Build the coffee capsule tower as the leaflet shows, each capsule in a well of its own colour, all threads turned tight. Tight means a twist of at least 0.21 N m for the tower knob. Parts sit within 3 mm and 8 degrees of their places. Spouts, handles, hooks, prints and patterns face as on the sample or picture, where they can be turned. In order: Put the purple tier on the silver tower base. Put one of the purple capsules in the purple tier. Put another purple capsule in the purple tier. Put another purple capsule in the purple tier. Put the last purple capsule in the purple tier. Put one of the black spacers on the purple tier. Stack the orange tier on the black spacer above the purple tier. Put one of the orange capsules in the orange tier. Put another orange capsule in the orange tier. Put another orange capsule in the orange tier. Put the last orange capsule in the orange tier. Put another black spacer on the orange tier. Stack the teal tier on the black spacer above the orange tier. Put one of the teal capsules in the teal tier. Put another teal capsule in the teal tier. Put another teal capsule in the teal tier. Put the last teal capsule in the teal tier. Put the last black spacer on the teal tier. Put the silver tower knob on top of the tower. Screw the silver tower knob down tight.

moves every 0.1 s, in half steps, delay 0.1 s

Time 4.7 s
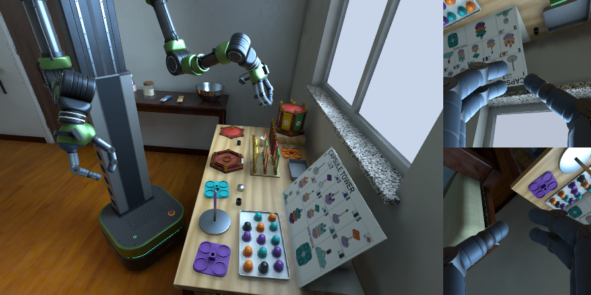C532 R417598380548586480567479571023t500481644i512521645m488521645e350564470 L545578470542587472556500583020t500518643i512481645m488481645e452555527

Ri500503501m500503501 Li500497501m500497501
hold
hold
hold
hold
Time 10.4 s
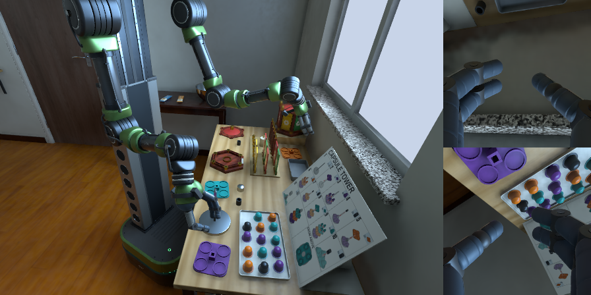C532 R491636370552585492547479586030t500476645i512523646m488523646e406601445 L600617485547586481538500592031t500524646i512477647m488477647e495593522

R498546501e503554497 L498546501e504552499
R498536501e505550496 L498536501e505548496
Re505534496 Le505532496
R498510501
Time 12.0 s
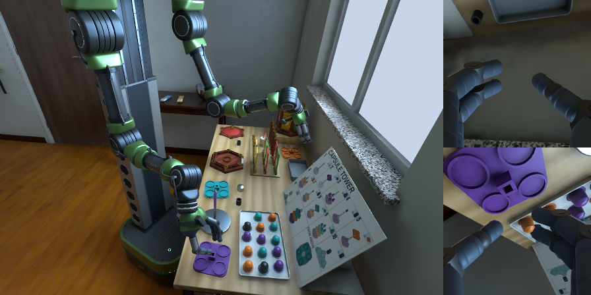C532 R494660367552585492547479586030t500476645i512523646m488523646e407612444 L600626485546586481538500592031t500524646i512477647m488477647e496604521

hold
hold
hold
hold
R499510503
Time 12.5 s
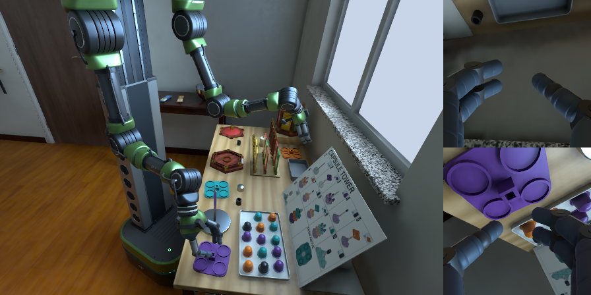C532 R493662367552585492547479586030t500476645i512523646m488523646e407612444 L600626485546586481538500592031t500524646i512477647m488477647e496604521

R499524503
R499540504
R499552503
R499548503
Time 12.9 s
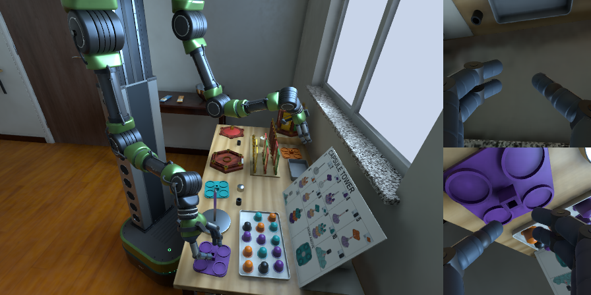C532 R494666368552585492547479586030t500476645i512523646m488523646e407612444 L600626485546586481538500592031t500524646i512477647m488477647e496604521

R498540501
R499524503
hold
hold
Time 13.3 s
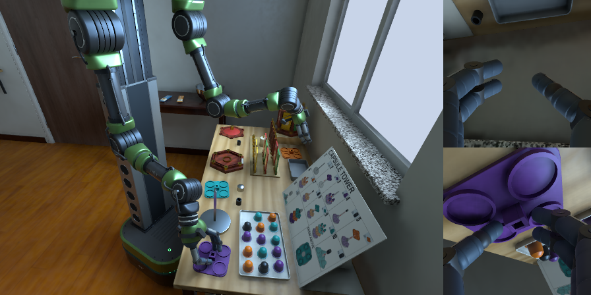C532 R494673368552585492547479586030t500476645i512523646m488523646e408612444 L600626485546586481538500592031t500524646i512477647m488477647e496604521

R498500501
Rt500499500
hold
Rt500504500i500495500m500495500
hold
Ri500495500m500495500
Rt500504500i500495500m500495500
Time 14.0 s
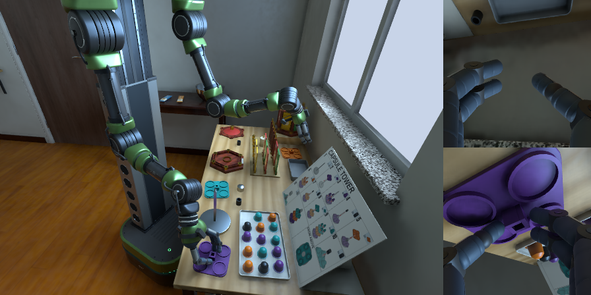C532 R493673368552585492547479586024t500479645i512520647m488520647e408612444 L600626485546586481538500592031t500524646i512477647m488477647e496604521

Rt500504500i500495500m500495500
Rt500504500i500495500m500495500
Rt500499500i500499500m500495500
Rt500499500m500495500
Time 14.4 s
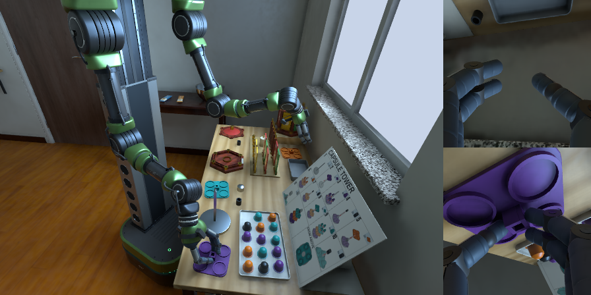C532 R493673368552585492547479586016t500482645i512516647m488515647e408612444 L600626485546586481538500592031t500524646i512477647m488477647e496604521

Ri500500499m500495500
Rm500495500
Rm500494500
Rm500494500
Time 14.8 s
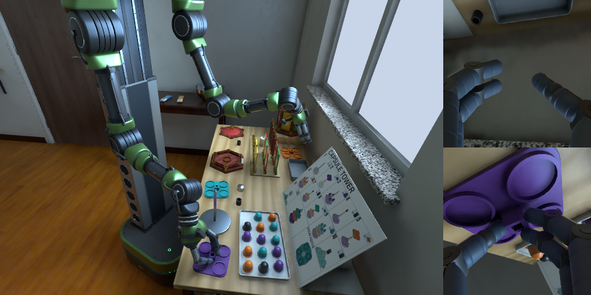C532 R494673368552585492547479586015t500481645i512516646m488510647e408612444 L600626485546586481538500592031t500524646i512477647m488477647e496604521

Rt500503499i500498500m500498499
Rt500504498i500497499m500499498
R498492501t500504499
R498480501t500505499i500496499m500498499
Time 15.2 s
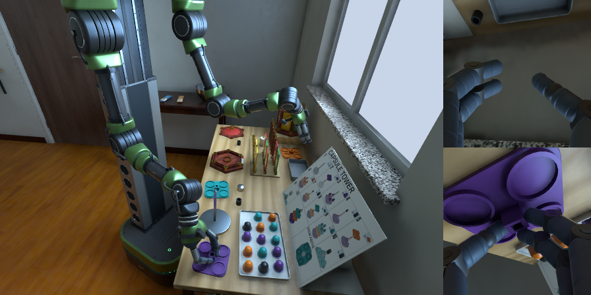C532 R493673368552585492547479586012t500482645i512516646m488507646e408612444 L600626485546586481538500592031t500524646i512477647m488477647e496604521

R499456504t500505499i500495499m500497499
R498428513500498500500
R498400526500494500500i500494498
R498382539500490500500t500505498i500493498
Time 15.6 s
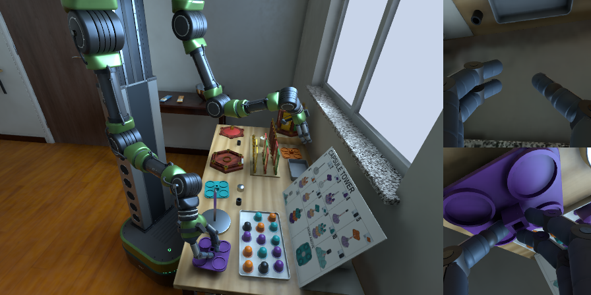C532 R493666369552585492547479586010t500483645i512516647m488505646e407612445 L600626485546586481538500592031t500524646i512477647m488477647e496604521

R499372547500488500500t500506498m500497499
R499368553500486500500t500507497i500492497
R499368555502486499500 L499500503
R500368557502486499500
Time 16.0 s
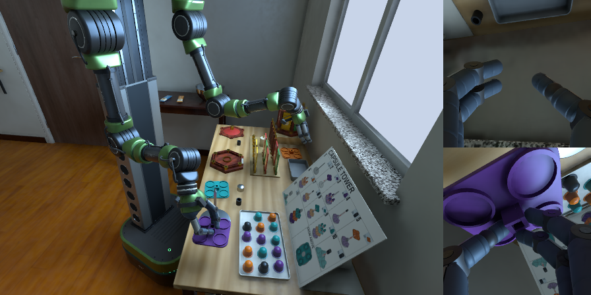C532 R493645376553585495541480589009t500484645i512516647m488505646e405612447 L600626485546586481538500592031t500524646i512477647m488477647e496604521

R502380571502484499500i500491497
R503400592500484500500
R504432608500486500500
R506466614500488500500
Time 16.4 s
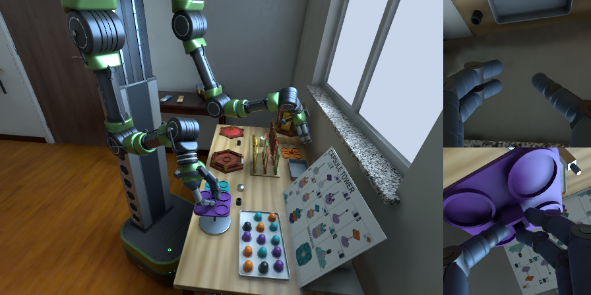C532 R494626389553585499534479592009t500484644i512516647m488505645e405612447 L600627485546586481538500592031t500524646i512477647m488477647e496604521

R503494600500490500500
R503514573
R501518542
hold
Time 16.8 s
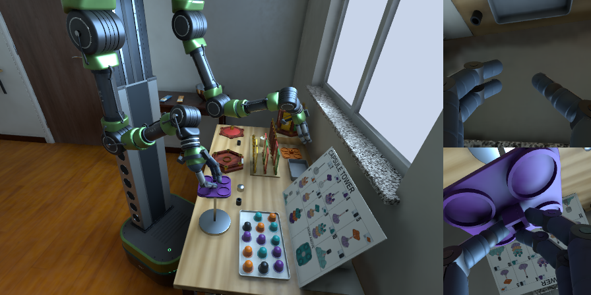C532 R495625404553585502530480593009t500484644i512516647m488505645e400612450 L600627485546586481538500592031t500524646i512477647m488477647e496604521

hold
hold
hold
hold
R498502501504498501500
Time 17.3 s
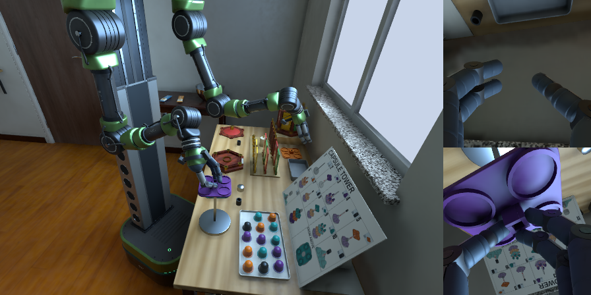C532 R495626405553585502529480593009t500484644i512516647m488505645e398612450 L600627485546586481538500592031t500524646i512477647m488477647e496604521

R499506503507496502500t500506498i500490496m500499500
R501512502509496503500
R500516500509496503500
R500522500508498504500
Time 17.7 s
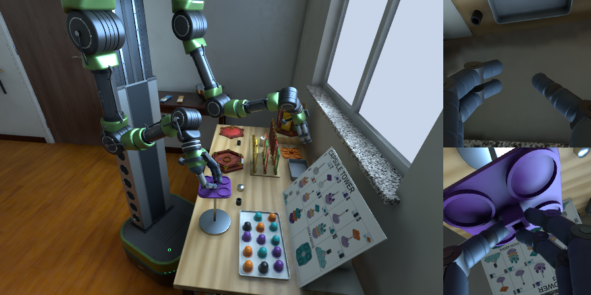C532 R495628405552585506528476593009t500484644i512515646m488505646e399612450 L600627485546586481538500592031t500524646i512477647m488477647e496604521

R498526501
R499528503
R496530501
R498532501
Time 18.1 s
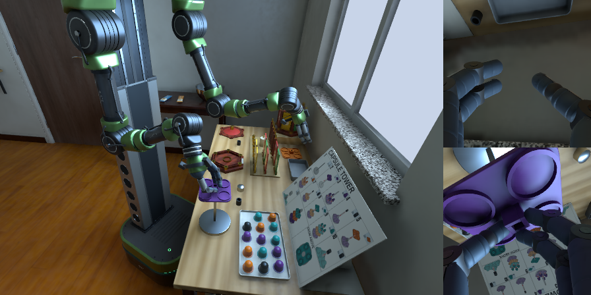C532 R495632405550586509528474593009t500484644i512515646m488505646e399612450 L600627485546586481538500592031t500524646i512477647m488477647e496604521

R498534501
R498534501
R496532501
R496522501
